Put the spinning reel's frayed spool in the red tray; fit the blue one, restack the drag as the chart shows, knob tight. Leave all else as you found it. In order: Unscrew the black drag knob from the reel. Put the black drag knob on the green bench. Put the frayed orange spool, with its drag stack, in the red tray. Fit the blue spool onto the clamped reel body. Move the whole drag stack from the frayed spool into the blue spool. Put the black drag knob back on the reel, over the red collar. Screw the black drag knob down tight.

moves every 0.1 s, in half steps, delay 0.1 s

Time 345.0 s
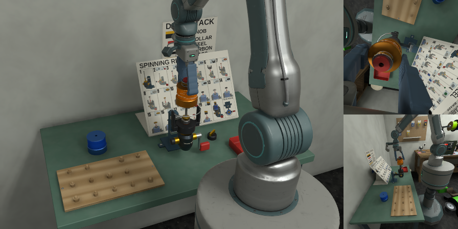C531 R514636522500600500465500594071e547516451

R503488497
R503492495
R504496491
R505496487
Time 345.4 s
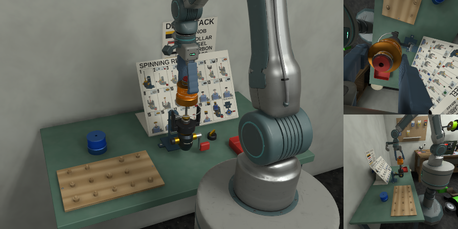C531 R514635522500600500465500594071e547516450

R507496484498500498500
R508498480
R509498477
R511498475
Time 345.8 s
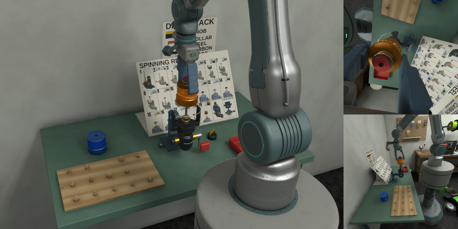C531 R514634522499600503465497594071e548515447

R511500475
R511500475
hold
hold
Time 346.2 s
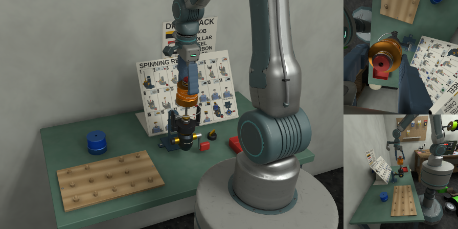C531 R514634521498600505465495594071e549514446

R512502473
R514502470
hold
R513504468
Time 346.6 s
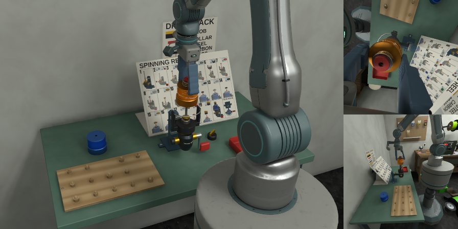C531 R515634519499600502465498594071e549514445

hold
hold
hold
hold
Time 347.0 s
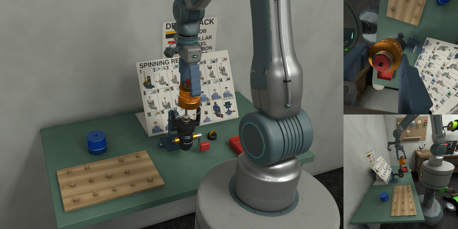C531 R516635517500600499465501594071e548515447

hold
R502480500
R504458501
R515432503
R532426505
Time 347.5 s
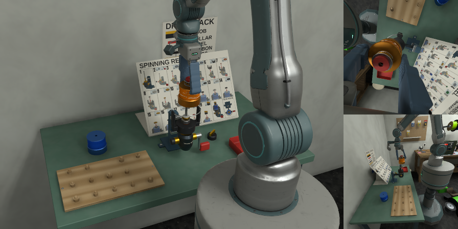C531 R516630518500600500465500594071e550513444

R563442517
R592472524
R601516529
R594550526500502498500
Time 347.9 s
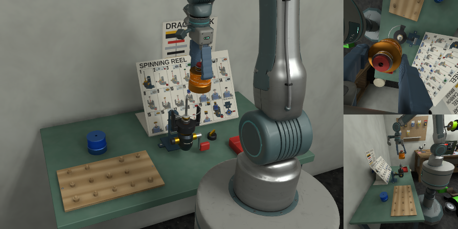C531 R527621521499600500465500594071e554512441

R583574524
R579580523
R579582521502500498500
R580584519
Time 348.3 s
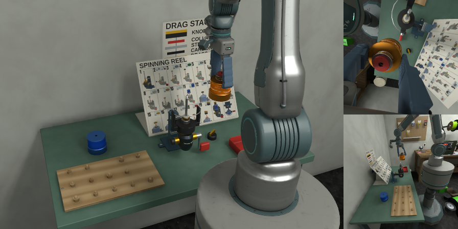C531 R546636527500600499466501594071e557515452

R581582521
R579582521
R579582521
R579584521
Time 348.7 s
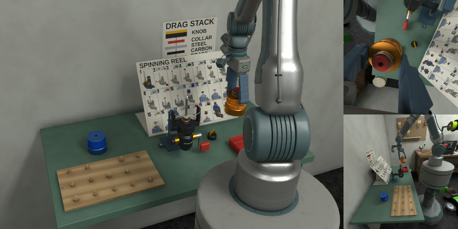C531 R562653531499600499466500594071e562521466

R579582521502502498500
R577582522
R570580519
R559578515
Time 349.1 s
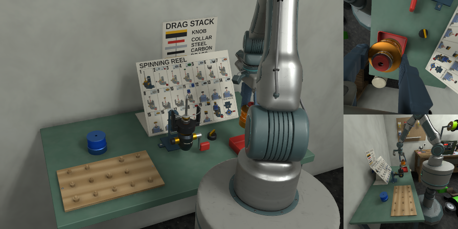C531 R577669536500600500467500594071e570530479

R537570508
R515560503
R502536498
hold
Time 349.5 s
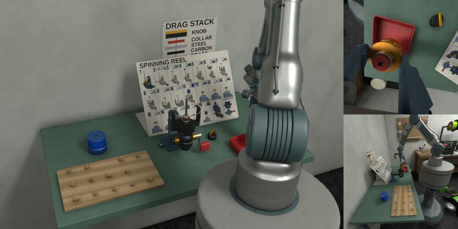C531 R584683538500600500467500594071e574538488

hold
hold
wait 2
R498496498
R496496499
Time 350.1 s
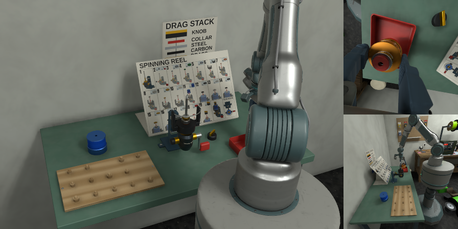C531 R584684538500600500467500594071e574538488

hold
hold
hold
R497518497
R495540497
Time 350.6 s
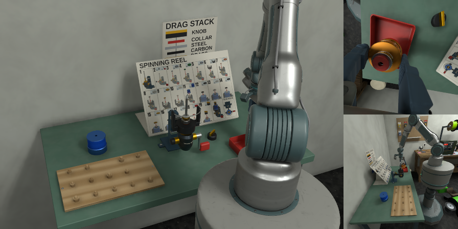C531 R583684538500600500467500594071e574539488

R495550495
R495540497500500500500
R497524497
R499512496
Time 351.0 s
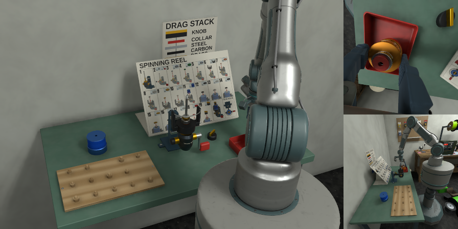C531 R583694537500600500467500594071e575544494

R500504498
R500504498
hold
hold
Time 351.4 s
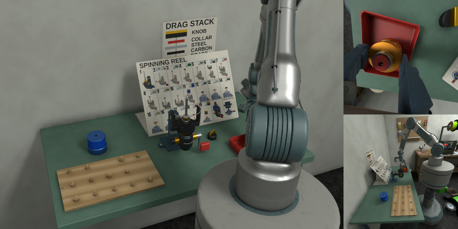C531 R583695537500600499467501594071e575545495

hold
R500496498500500500500
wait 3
R500498498500500500515
hold
hold
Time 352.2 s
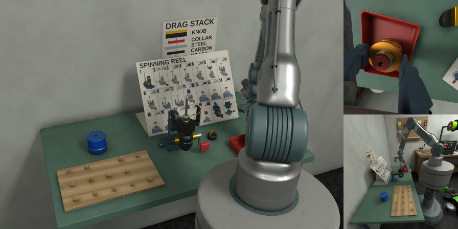C531 R583695537500600499467501594072e575545495

hold
hold
R498496500
R497496503502500500500
R497480503
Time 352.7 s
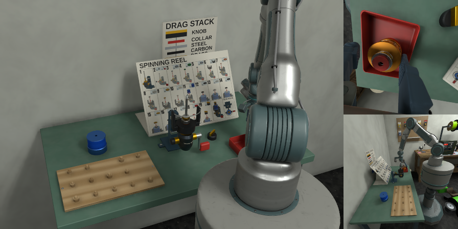C531 R583695538500600499467501594086e575545495

R498460500
R494436499
R483422498
R456410498
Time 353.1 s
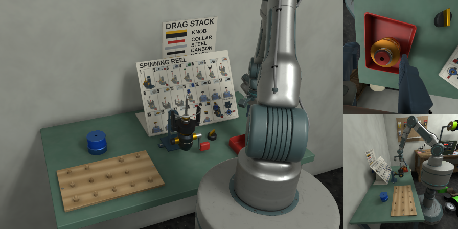C531 R582687538500600500467500594086e573538488

R427402496
R409398496
R405396495500500502500
R405398497
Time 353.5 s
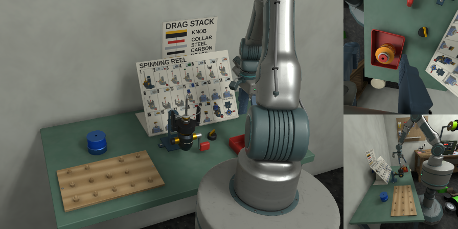C531 R568667538501600500467500594086e563527475

R405398497
R403398497
R401400496
R392412496
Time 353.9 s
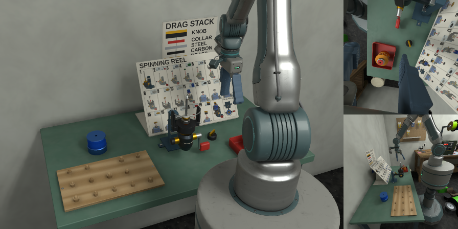C531 R549647538501600500467500594086e556520463

R382430496
R372456496
R364476496
R362490496
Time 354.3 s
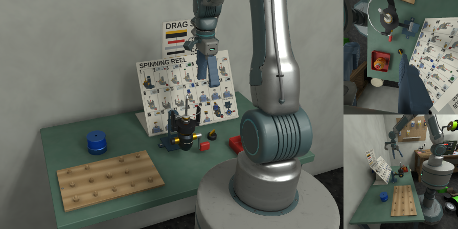C531 R525635537501600500467500594086e547520460

R362496496
R362500496
R361502494
R362512496
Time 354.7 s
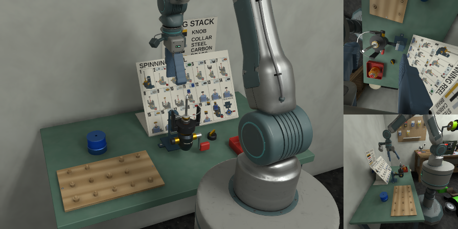C531 R497634537501600500467500594086e535524464

R366526495
R374550498
R385570497
R395588497
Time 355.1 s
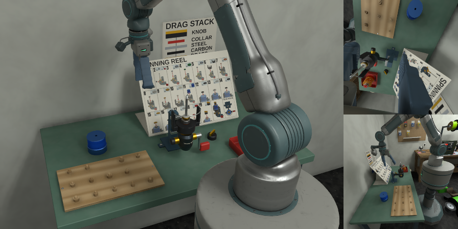C531 R474639537501600500467500594086e524531468

R401596496
R403600497
R403600497
R405600497
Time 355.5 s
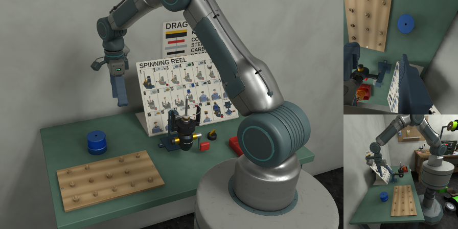C531 R451660536501600500467501594086e505550476

R407598496
R421590497
R442578499
R471552500501500504500
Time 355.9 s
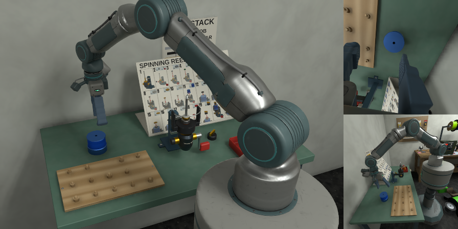C531 R434679536502600500467501594086e493568480

R490524500
R500504500
hold
hold
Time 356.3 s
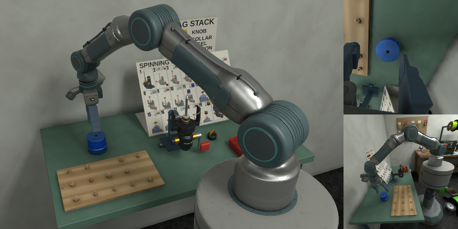C531 R431684536500600500467500594086e492570480

hold
hold
R503496497
R505496497
hold
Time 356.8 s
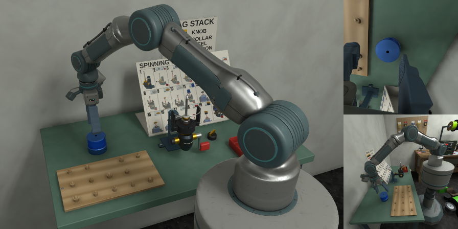C531 R431684536500600500467500594086e492570480

hold
hold
R502522500
R503546503500500500497
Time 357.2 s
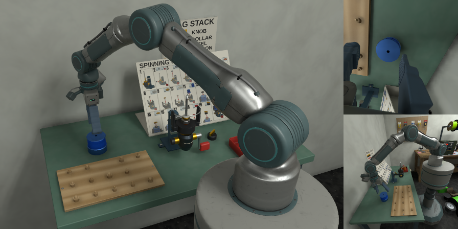C531 R431685536500600500467500594086e492571480

R503558503
R502544502500500500496
R503530493
R504518491500500502494
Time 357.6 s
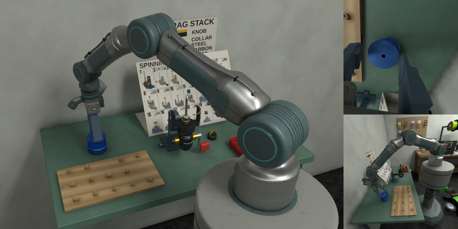C531 R432695537501600499467501594082e491577482

R504508491
hold
hold
R502496498
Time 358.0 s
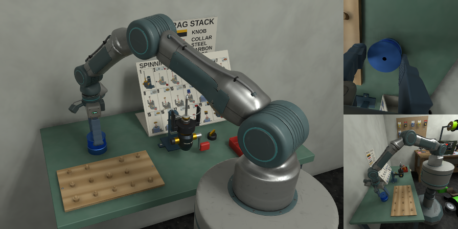C531 R432697536500600500467500594076e490577482

R502496498502500500484
hold
hold
R502496498500500500500
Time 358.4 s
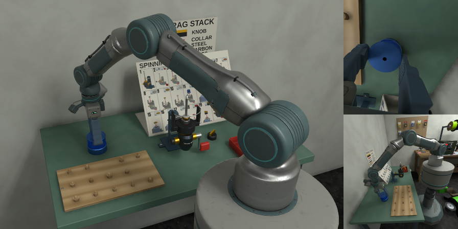C531 R432697535500600500467500594071e490577482

R502492498
R502486498
R503472497
R503458497
R504446499
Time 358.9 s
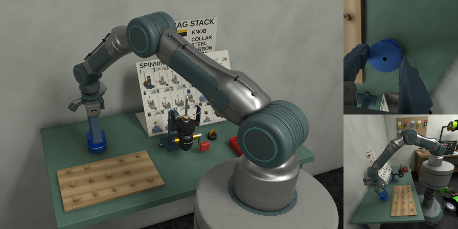C531 R432693535500600500467500594071e491574481

R502440498
R502452498
R502472498
hold
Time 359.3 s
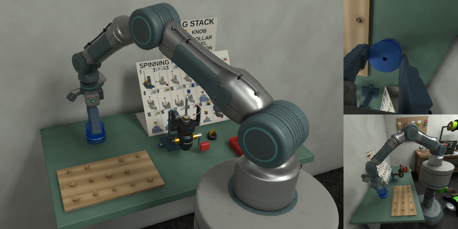C531 R432684535500600500467500594071e493569480

hold
hold
R507464496
R517432494
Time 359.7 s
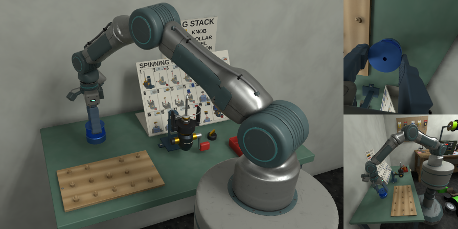C531 R432683535500600500467500594071e493568480

R545408492
R577410487
R595410485
R599410484
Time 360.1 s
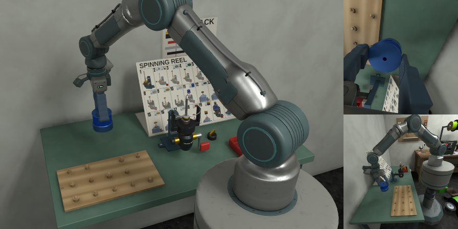C531 R444665534499600501467499594071e503550475

R596412482
R596412482
R598412482
R599412484498498498500
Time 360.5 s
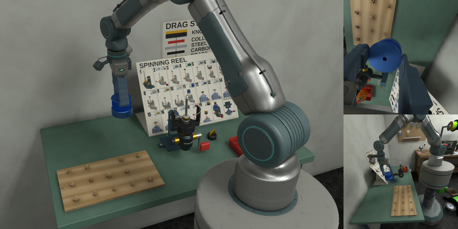C531 R463648530499600501467499594071e518534468

R599412484
R599412484
R598412482
R599414484
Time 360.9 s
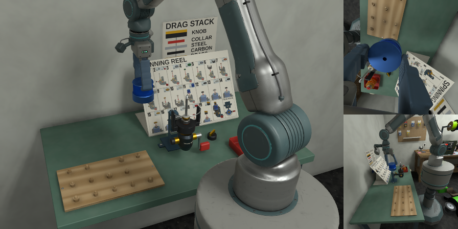C531 R482631527499600500466499594071e533522458

R605422483
R611438481
R616474480
R613508481499498496500
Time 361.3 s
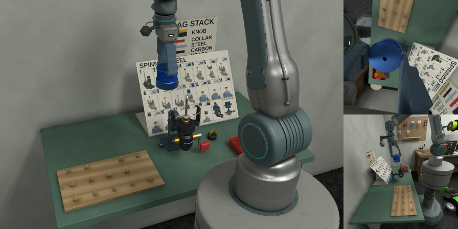C531 R503620524499600500466499594071e546515447

R583540487
R546554494
R516552498
R503538497
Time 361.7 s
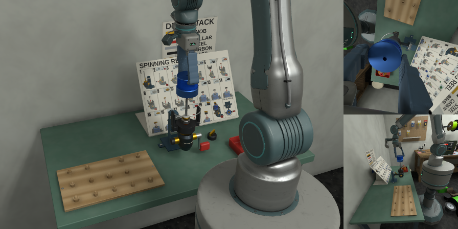C531 R514630522500600500465500594071e548515448

R501518496
hold
hold
R502500500
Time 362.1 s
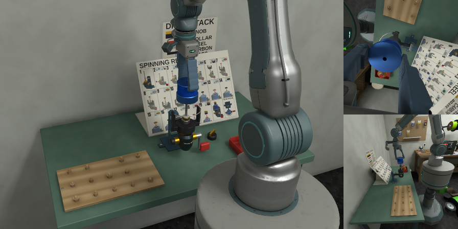C531 R514632522500600500465500594071e547515449

R502506502
R502510500
R502508498
R502506498
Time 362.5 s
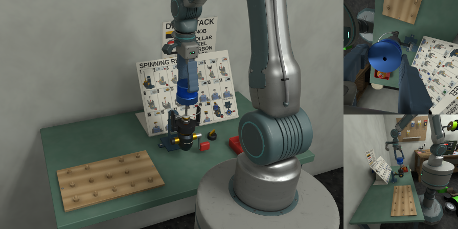C531 R514634522500600500465500594071e547516450

R502504498
hold
hold
hold
R502510498
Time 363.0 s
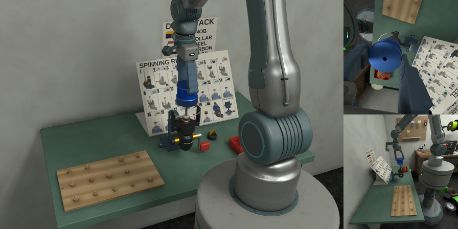C531 R514635522500600500465500594071e547516451

R502526498
R502546498
R502554498
R502556498
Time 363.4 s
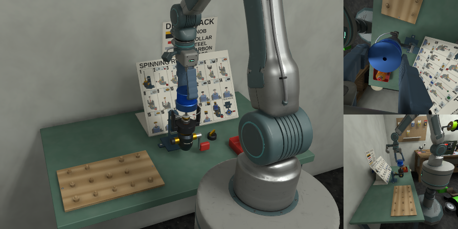C531 R514644522500600500465501594071e545518455

R502550498
R502540498
R502528500
R502516500
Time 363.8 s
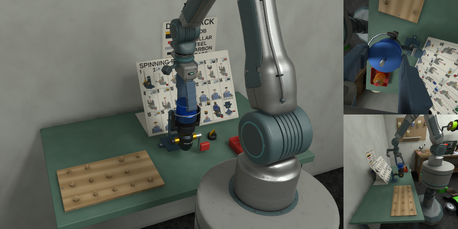C531 R514652522501600500465501594071e542520459

R502510500
hold
hold
hold
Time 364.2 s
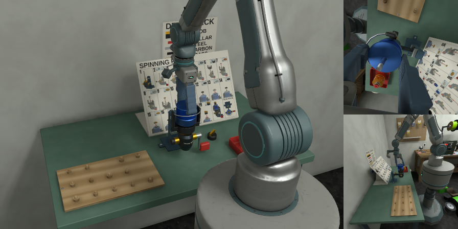C531 R514654522500600500465501594071e542521461

R502500498
R502504498500500502500
R502496498500500500500
hold
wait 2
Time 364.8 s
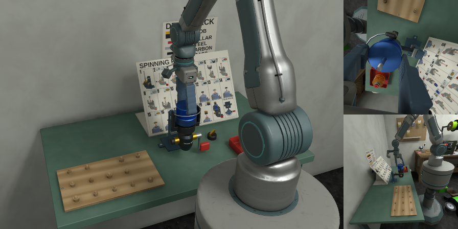C531 R514654522500600500465500594071e542521461

hold
hold
R502498500500500502515
hold
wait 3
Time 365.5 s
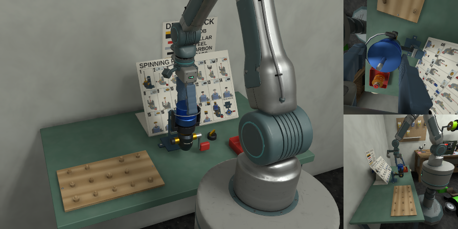C531 R514654522500600500465500594086e542521461

hold
hold
R502494500
R500490502
R500472502
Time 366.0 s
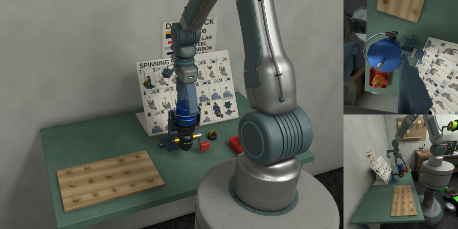C531 R514654523500600500465500594086e542521461

R502452500
R504430499500502502500
R510418498499502504495
R533426503492508520500
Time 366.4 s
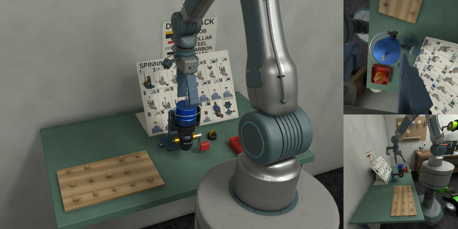C531 R514642523498600500466500594086e546518454

R563442508486516540491
R585472514482522555500
R589498515483522559496
R586528516487522560500
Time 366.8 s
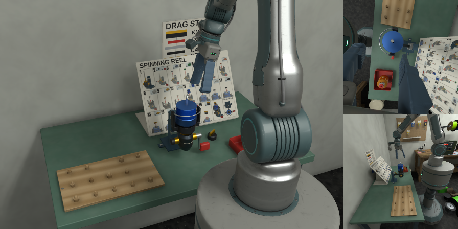C531 R529635525466594492478501598073e558516455

R584548518491522561496
R586560518493522561500
R588560517495522561496
R588558517498522562500
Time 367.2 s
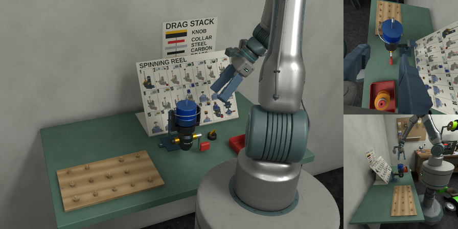C531 R546646529429570496494500600065e576527473

R588556519500522562496
R588558519501522561500
R588556519503524561496
R588556519505524560500
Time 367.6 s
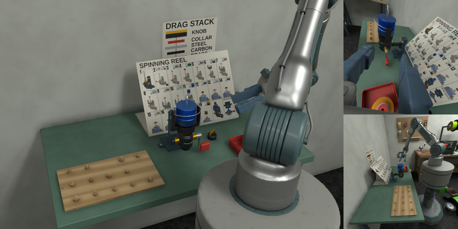C531 R564658534406534509510500600057e602551489

R588554519509522559500
R567558514508518545500
R541558507507512529500
R513540503503506514500
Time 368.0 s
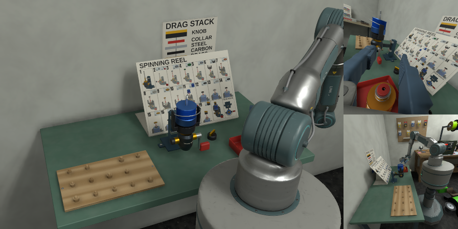C531 R579669537403502522522500597057e620579495

R502518500
hold
hold
hold
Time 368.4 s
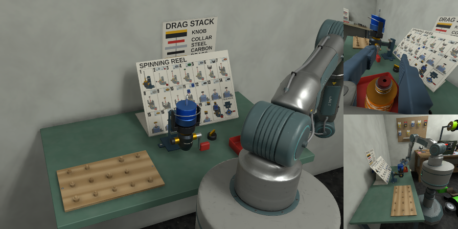C531 R579672537403499523523500597057e622583495

hold
hold
R496498499
R494496499
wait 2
